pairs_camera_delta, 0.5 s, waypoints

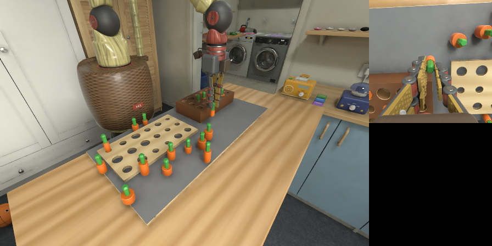R 109 -81 642, 3 84 54, -68 41 -60, 13. Camera 419, -2 -83 -55

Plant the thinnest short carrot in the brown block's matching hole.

position x=+5 y=-114 z=+99 rotation rx=+0.4 ry=-0.3 rz=+0.4 grip=-13
